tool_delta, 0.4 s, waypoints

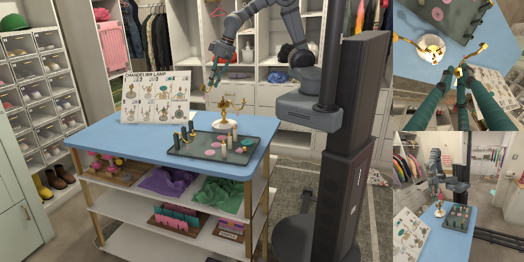R 45 362 1342, -39 92 0, -59 -25 -77, 24. Base. Camera 599, -4 41 91, 100 9 0

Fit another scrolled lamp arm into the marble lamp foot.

R477428488513527441476 B500500500
